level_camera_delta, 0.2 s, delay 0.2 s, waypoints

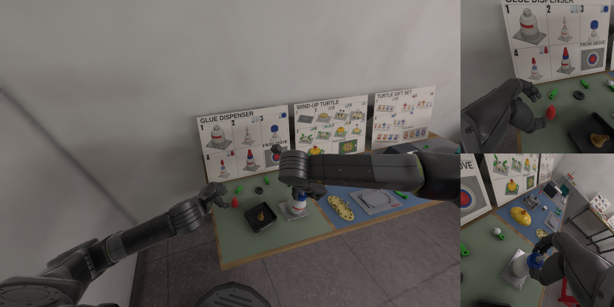R 243 476 302, -1 100 1, 95 1 32, 29, tips 13 26 124, 24 70 125, 6 70 125, -10 43 56, -22 42 51. L -25 519 316, 56 81 18, 31 0 -95, 42, tips 15 -19 125, 24 -76 125, 6 -75 126, -10 -40 66, -21 -39 60. Base. Camera 581, -1 67 74, 100 1 0

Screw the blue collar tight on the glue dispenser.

R499503501499610500486t506528490i498486496m500487495r500500500l500500500 L499501500t500500500i500500500m500500500r500500500l500500499 B500500501
